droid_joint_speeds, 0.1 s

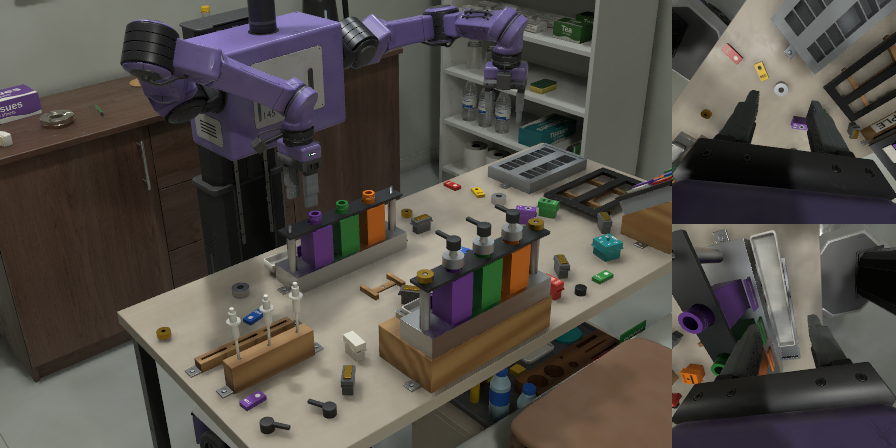R joints 135 35 53 143 -55 -72 26, 295 -110 142, 5 -4 -100, -100 6 -5, 56. L joints 153 94 39 117 -43 -127 14, 398 421 201, 0 0 -100, 84 55 0, 58. Torso joints 736. Base. Camera 1576 -1066 926, -68 56 -47, 65 76 -5

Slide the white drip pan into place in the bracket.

[-0.33, -0.20, -0.22, -0.05, -0.63, 0.24, 0.25, 0.40, 0.01, 0.03, 0.03, 0.02, 0.03, -0.06, 0.04, 0.38, -0.003, 0.000, 0.000, 0.00]
